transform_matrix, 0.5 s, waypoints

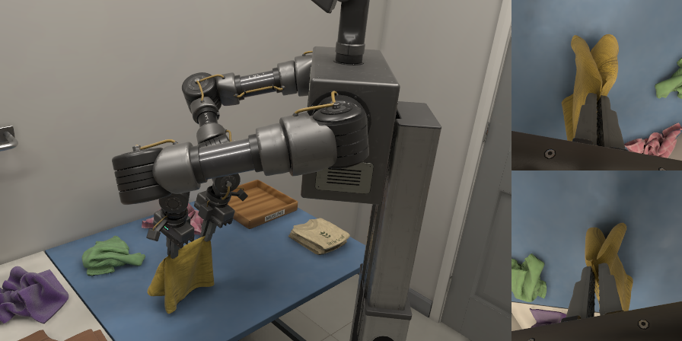R 392 -53 984, 25 -5 -97, -79 56 -24, 7. L 463 47 983, 11 -21 -97, 81 -55 21, 3. Base. Camera 135 1158 1755, 9 -91 -41, -99 -12 4
right matrix: -0.557 -0.792 0.251 0.392 -0.824 0.564 -0.052 -0.053 -0.101 -0.235 -0.967 0.984; gripper: 0.007
left matrix: 0.579 0.807 0.115 0.463 0.808 -0.550 -0.210 0.047 -0.106 0.214 -0.971 0.983; gripper: 0.003
base: 0.000 0.000 0.000

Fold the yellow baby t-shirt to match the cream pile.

right matrix: -0.496 -0.816 0.295 0.403 -0.862 0.504 -0.056 -0.060 -0.103 -0.282 -0.954 1.009; gripper: 0.008
left matrix: 0.522 0.831 0.193 0.466 0.847 -0.479 -0.232 0.044 -0.100 0.284 -0.954 1.008; gripper: 0.001
